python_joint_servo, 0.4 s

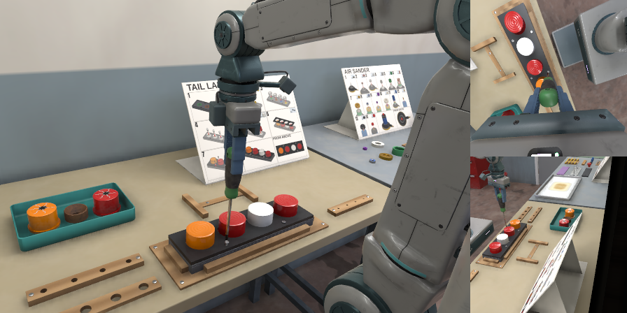R joints 0 -12 5 117 1 74 112, 367 32 1079, 0 -1 -100, -96 29 -1, 31. Torso joints 430. Base. Camera -117 388 1351, 74 -55 -40, -57 -82 6
arm.servo_j([-0.009, -0.203, 0.084, 2.044, 0.012, 1.295, 1.952])
arm.gripper.move(0.031)
torso.move(0.430)
base.move(0.000, 0.000, 0.000)

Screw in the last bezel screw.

arm.servo_j([-0.120, -0.196, -0.012, 2.038, -0.010, 1.293, 1.024])
arm.gripper.move(0.021)
